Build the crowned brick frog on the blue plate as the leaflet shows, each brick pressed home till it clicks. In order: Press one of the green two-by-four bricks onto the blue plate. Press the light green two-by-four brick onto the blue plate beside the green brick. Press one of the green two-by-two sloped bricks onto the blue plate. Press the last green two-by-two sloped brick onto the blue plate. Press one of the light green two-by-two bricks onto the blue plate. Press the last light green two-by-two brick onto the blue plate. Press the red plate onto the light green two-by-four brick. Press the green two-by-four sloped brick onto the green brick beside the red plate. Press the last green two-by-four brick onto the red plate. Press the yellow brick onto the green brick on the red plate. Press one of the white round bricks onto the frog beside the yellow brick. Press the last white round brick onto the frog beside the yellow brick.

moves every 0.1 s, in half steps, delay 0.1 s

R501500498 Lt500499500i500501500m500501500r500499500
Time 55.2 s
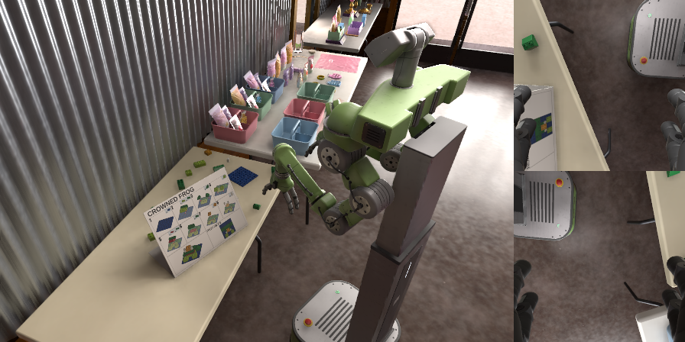C537 R574750602490600499420493560126t518426647i518574647m482574647r482426647e638717562 L525762547500599514574510433126t518574647i518426647m482426647r482574647e574728485

Rt500506500i500494500m500494500r500506500 L496502512500502500500t500494500i500506500m500506500r500494500
Rt500512500i500489500m500489500r500511500 L486504532499508502500t500488500i500512500m500512500r500488500
Rt500511500i500489500m500489500r500511500 L472508554496514502500t500489500i500511500m500511500r500489500
Rt500509499i500490499m500490499r500510499 L461512573496518502500t500491500i500511500m500511500r500489500
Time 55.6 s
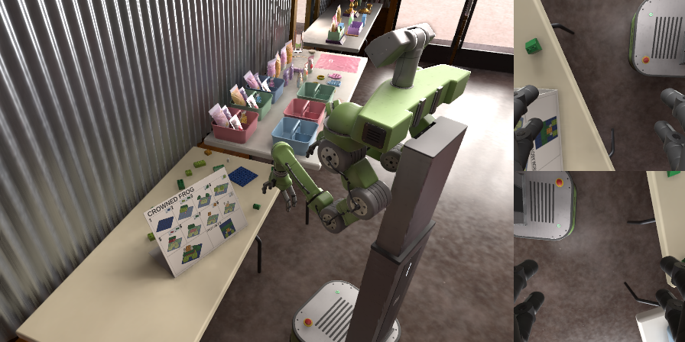C537 R574750602490600499420493560113t518435647i518565647m482565647r482435647e638717562 L523763551499599513571510430113t518565647i518435647m482435647r482565647e571728488

Rt500506500i500489500m500489500r500511500 L452514579496524502500t500494500i500511500m500511500r500489500
Rt500505500i500489500m500489500r500511500 L446514570496530505500t500495500i500511500m500511500r500489500
Rt500505500i500489500m500489500r500511500 L442512544495536506500t500495500i500511500m500511500r500489500
R501498498t500507500i500496500m500496500r500504500 L444512516495538506500t500493500i500511500m500511500r500489500
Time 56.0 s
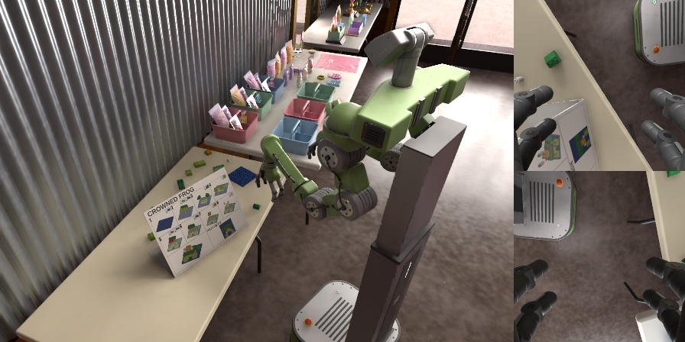C537 R573750602491600498420493560092t518444647i518552647m482552647r482448647e638717562 L512767566500600509556507418091t518556647i518449647m482449647r482551647e559728502

Rt500508500i500496500m500496500r500504500 L446510492497538508500t500492500i500511500m500511500r500489500
Rt500498500 L449508478500538507500t500492500i500511500m500511500r500488500
Rt500505500i500483499m500483499r500517499 L449506465500538507500t500491500i500512500m500512500r500488500
Rt500501500i500499500m500499500r500501500 L449506458498538506500t500491500i500506500m500506500r500495500
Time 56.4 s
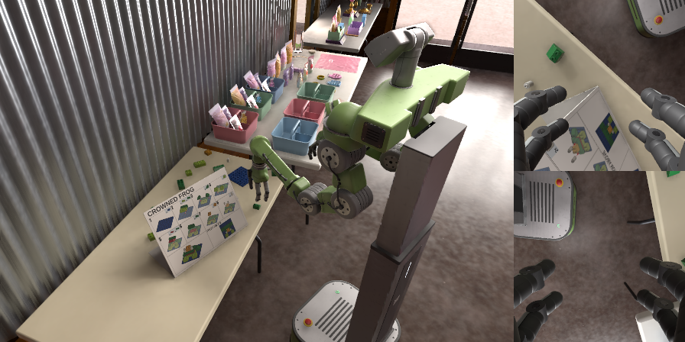C537 R574750602490600498420493560082t518449647i518546647m482546647r482454647e638717562 L500769565498600507530507405068t518546647i518462647m482462647r482538647e554727507

Rt500505500i500498500m500498500r500502500e499502502 L451504449498538506500t500492500i500505500m500505500r500495500e493486490
Ri500507500m500507500r500493500 L451500442499538504500t500489500i500504500m500504500r500496500
L450496433498538503500t500496499i500508498m500508498r500492498
L450494426497540500500t500486497i500523494m500523494r500477494
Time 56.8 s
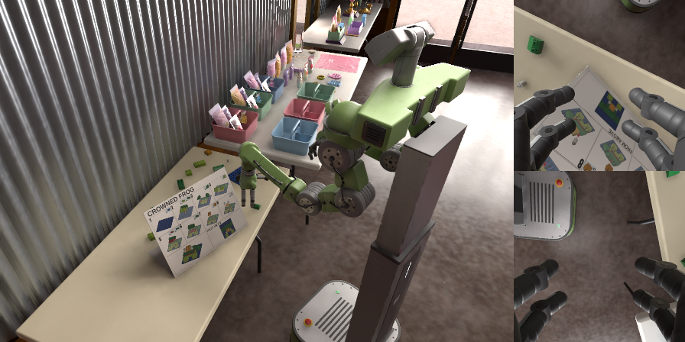C537 R573750602490600498420493560074t518454647i518544647m482544647r482456647e638717562 L489770553497600507502507400049t518534647i518469647m482469647r482531647e552724505

L449488420498540499500t500496500i500499500m500499500r500501500
L449486418498538499500t500491499i500506499m500506499r500494499
L450484413497538498500t500503501i500489502m500489502r500511502
L451482409495538496500
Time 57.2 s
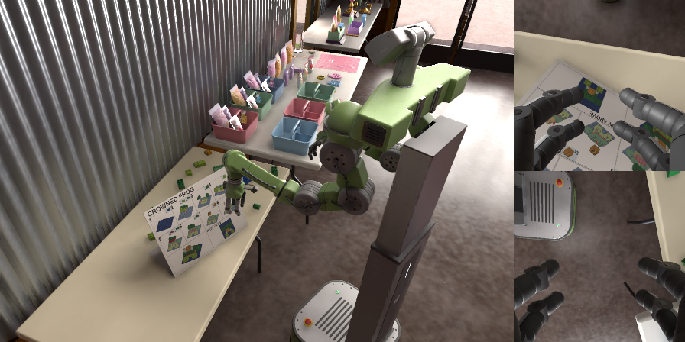C537 R573750602490600498420493560076t518454647i518546647m482546647r482454647e638718562 L478767536500600507473506404031t518525646i518478645m482478645r482522645e548721502

L452478407495538496500
L452476407496536495500i500497501m500497501r500503501
L453476405495536494500
L454476404494536495500
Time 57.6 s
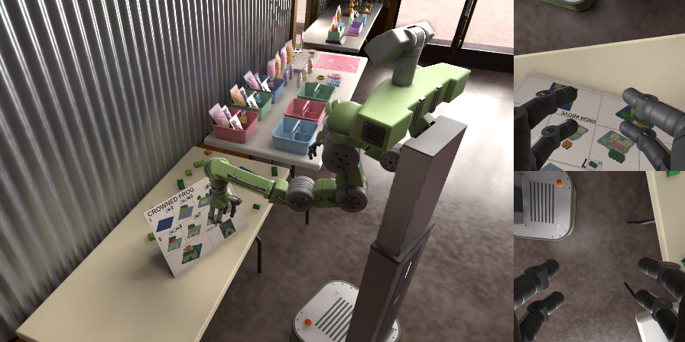C537 R573750602490600498420493560076t518454647i518546647m482546647r482454647e638718562 L467763516506600504449506414043t518529646i518470646m482470646r482530646e540714499

L455478407492534497500
L455478407492536497500
L455478407494536495500
L455480407492536497500
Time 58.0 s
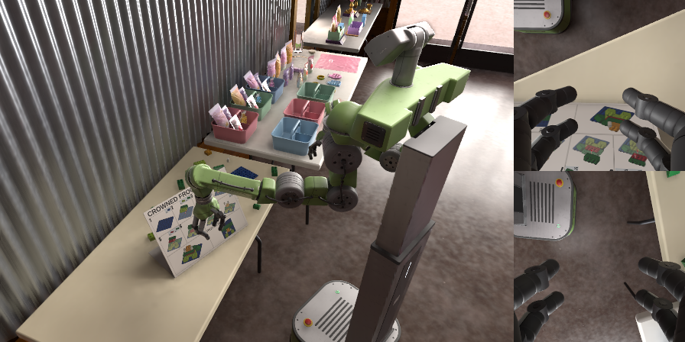C537 R573750602490600498420493560076t518454647i518546647m482546647r482454647e638718562 L457759496509600498428505431043t518529646i518470647m482470647r482530647e529706495

L455482407491538498500
L455482407491538498500e452482474
L456484408491538498500e453486473
L457486411491540498500e456490472
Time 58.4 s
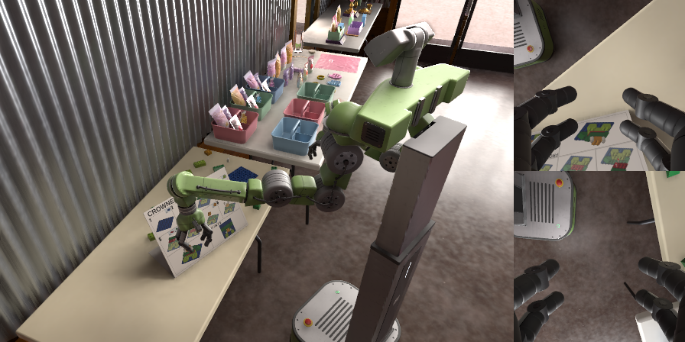C537 R573750602490600498420493560076t518454647i518546647m482546647r482454647e638718562 L447755475511599490412505452043t518530646i518470647m482470647r482530647e518700490

Re499498502 L459488415490540500500e461496471
L460490416492538501500
L461492419492538501500
L462494420490538503500
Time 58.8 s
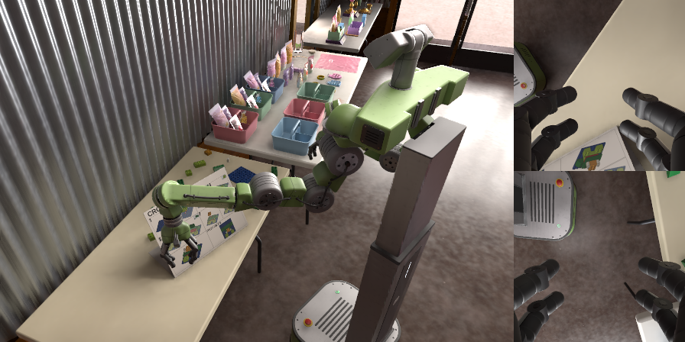C537 R573750602491600498420493560076t518454647i518546647m482546647r482454647e638718562 L436753454508598481402504483043t518530646i518470647m482470647r482530647e507696481

L463494423488538503500
L464490424486538505500
L466486428484536505500
L470484436479532505500
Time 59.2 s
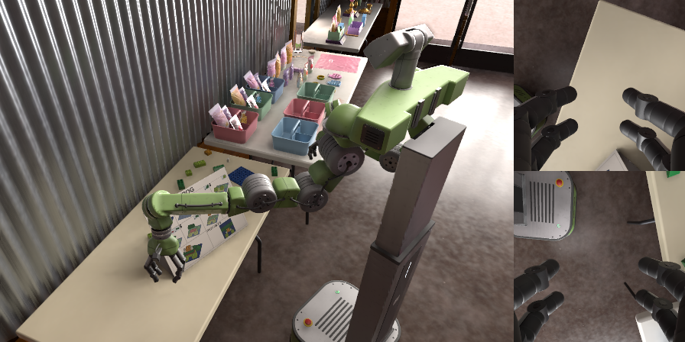C537 R573750602491600498420493560076t518454647i518546647m482546647r482454647e638718562 L429752439501596472400503506043t518530646i518470647m482470647r482530647e504694477

L476480445475526507500
L482476457474520508500
L488474469476516509500
L493476475476512509500
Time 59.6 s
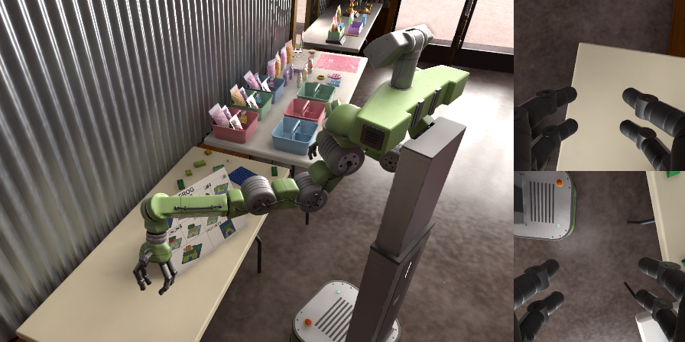C537 R573750602491600498420493560076t518454647i518546647m482546647r482454647e638718562 L424747427492590457403502523043t518530646i518470647m482470647r482530647e503695475

L497480480478508509500
L499482484480506507500
L498484486482506507500
L500486487486506505500
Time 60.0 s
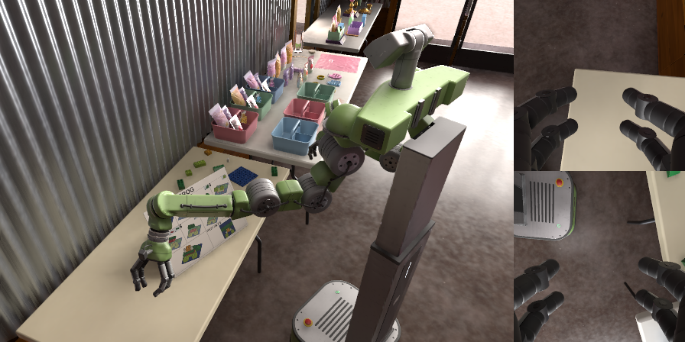C537 R573750602491600498420493560076t518454647i518546647m482546647r482454647e638718562 L422743423484582445404501529043t518530646i518470647m482470647r482530647e506699477

L500486490489504504500
L500490493492502504500
L502494494493502502500
hold
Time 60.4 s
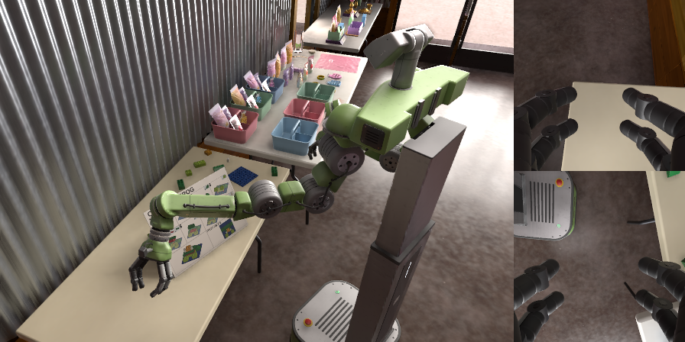C537 R573750602491600498420493560076t518454647i518546647m482546647r482454647e638718562 L421741420480577440405500532043t518530646i518470647m482470647r482530647e508701478

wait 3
L504498501
R507498500 L506496502
hold
hold
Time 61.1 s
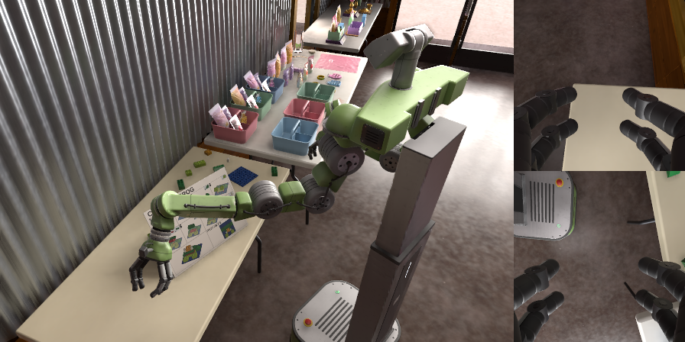C537 R574750602491600498420493560076t518454647i518546647m482546647r482454647e638717562 L422741420479576439405500532043t518530646i518470647m482470647r482530647e509702478

hold
hold
R503502502 L503498500
R501504508504498498500
R503508517510496497500
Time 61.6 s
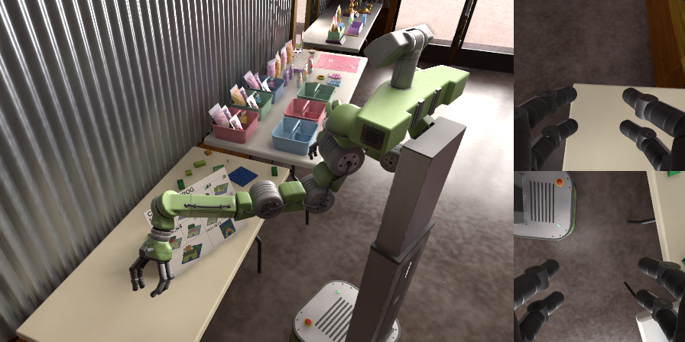C537 R574751603491600500420493559076t518454647i518546647m482546647r482454647e638718562 L422741420479576439405500532043t518530646i518470647m482470647r482530647e509702478

R502514524512492497500
R502518531516490495500
R501520538522488494500
R498520546526486492500e495512504
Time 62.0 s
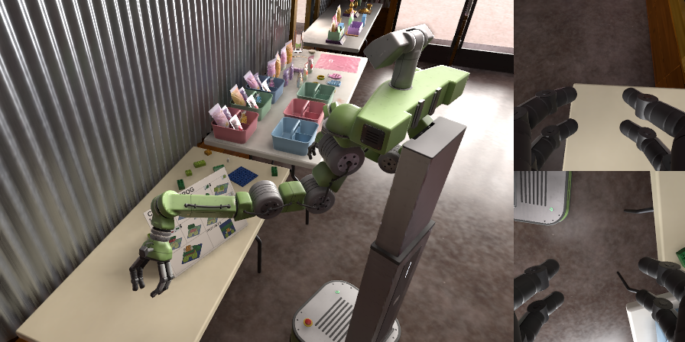C537 R574754609494599509416490553076t518454647i518546647m482546647r482454647e637720563 L422741420479576439405500532043t518530646i518470647m482470647r482530647e509702478

R494520555529484491500
R489520562534480491500
R483516567539478491500
R475510571542476491500e495514504 Le498510499
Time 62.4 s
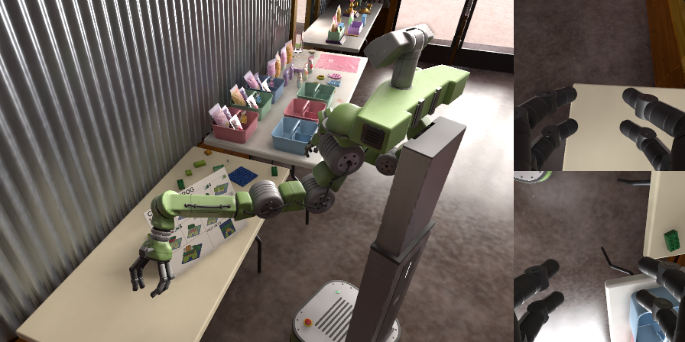C537 R571758623499594534408486537076t518454647i518546647m482546647r482454647e634725565 L422741420479576439405500532043t518530646i518470647m482470647r482530647e509702478

R465504574544472488500
R460498575547470487500
R457494575550472490500
R455490574552472494500
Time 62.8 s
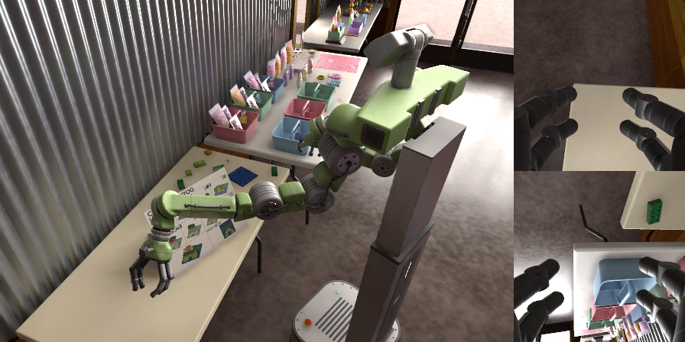C537 R563758638498581559402486515076t518454647i518546647m482546647r482454647e631727566 L422741420479576439405500532043t518530646i518470647m482470647r482530647e509703478

R450484568552472494500
R442478559554468495500
R429476545554464495500
R417474531552460496500
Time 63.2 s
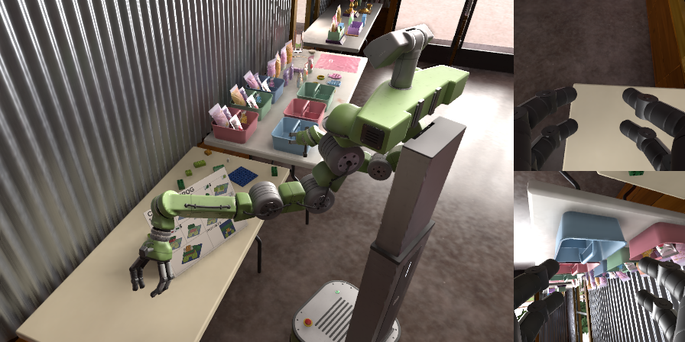C537 R551754653486554583401491489076t518454647i518546647m482546647r482454647e629732567 L422741420479576439405500532043t518530646i518470647m482470647r482530647e509703478

R405476514551456495500
R396478495550452497500
R390482473547446497500
R389490455545442496500
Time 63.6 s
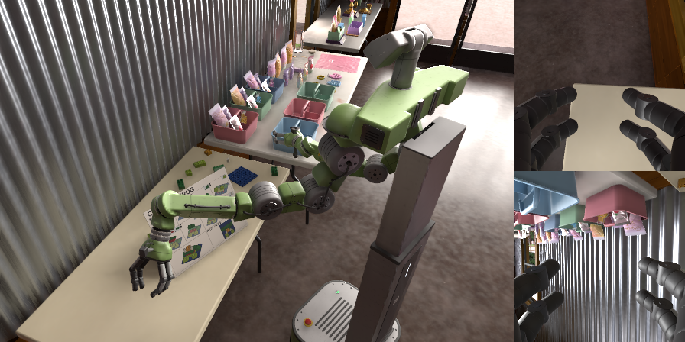C537 R529749655459524588410504457076t518454647i518546647m482546647r482454647e626737569 L422741420479576439405500532043t518530646i518470647m482470647r482530647e509703478

R399488445546442492500
R418480447548444488500
R435472450552446484500
R443466446561446478500
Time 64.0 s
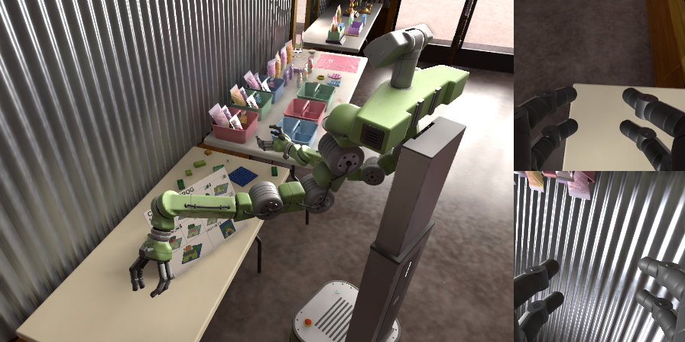C537 R505744642424499565438535429076t518454647i518546647m482546647r482454647e624741570 L422741420479576439405500532043t518530646i518470647m482470647r482530647e509703478

R434454434578446468500
R421440422597448463500
R420444416609450461500e458478523 L503498500
R430458416610450462500
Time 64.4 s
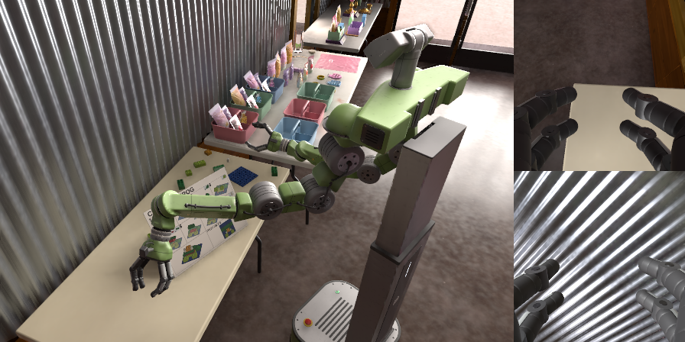C537 R491734628406490533473581448076t518454647i518546647m482546647r482454647e620740572 L422741420479576439405500532043t518530646i518470647m482470647r482530647e509703478

R448476422608452465500
R467498431605454466500
R480510440603454469500
R492520454596456471500
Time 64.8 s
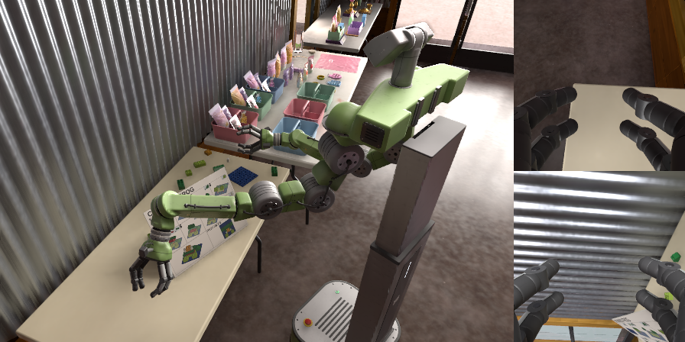C537 R480732610400505497504598519076t518454647i518546647m482546647r482454647e612736576 L422741420479576439405500532043t518530646i518470647m482470647r482530647e509703478

R502526467590456472500
R513530480584458470500
R520530493576460472500
R526530502567460473500
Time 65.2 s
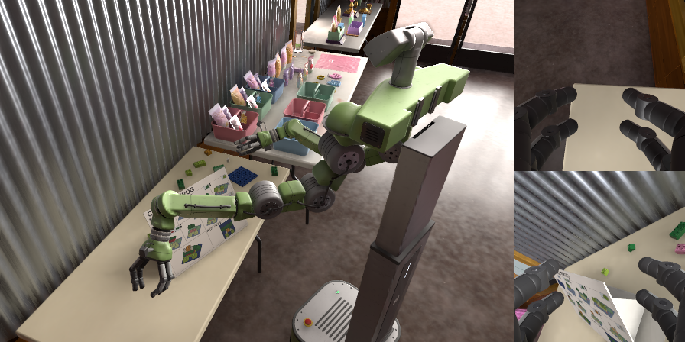C537 R480739603408534479506564576076t518454647i518546647m482546647r482454647e606732580 L422741420479576439405500532043t518530646i518470647m482470647r482530647e509703478

R531528508561462475500
R535524513554466478500
R535520516547470477500
R534516518540474480500
